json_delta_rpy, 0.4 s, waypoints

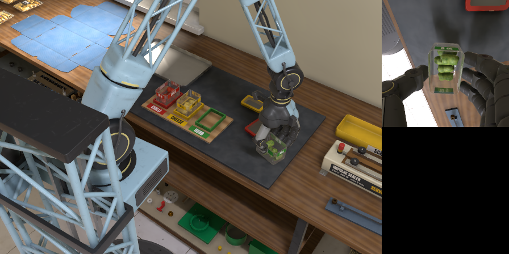R 503 -291 112, 0 -1 -100, 93 -37 0, 52, tips 0 -39 176, 30 37 178, 0 36 178, -30 36 178. Base. Camera -445 -563 1119, 61 37 -70, 52 -86 0

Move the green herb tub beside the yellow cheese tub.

{"arm": {"position": {"x": 13.2, "y": 49.1, "z": 52.0}, "rotation": {"roll": 0.4, "pitch": 0.3, "yaw": 25.9}, "grip": 0.24, "thumb": {"thumb_x": 0.0, "thumb_y": 7.7, "thumb_z": -1.5}, "index": {"index_x": 0.0, "index_y": -4.5, "index_z": -0.9}, "middle": {"middle_x": 0.0, "middle_y": -4.7, "middle_z": -0.9}, "ring": {"ring_x": 0.0, "ring_y": -4.2, "ring_z": -0.7}}, "base": {"forward": 0.2, "left": 0.0, "turn_left": 0.0}}
